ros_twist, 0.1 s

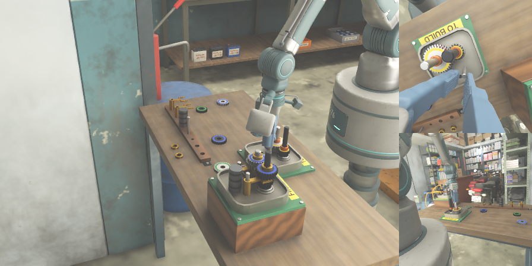R 501 259 896, 1 1 -100, 45 89 1, 14. Base. Camera 846 1301 1567, -11 -85 -51, -99 13 0

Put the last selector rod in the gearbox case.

twist: {linear: {x: 0.146, y: -0.154, z: 0.041}, angular: {x: 0.00, y: -0.01, z: -0.26}}
gripper: {position: 0.018}
cmd_vel: {linear: {x: 0.000, y: 0.000}, angular: {z: 0.00}}
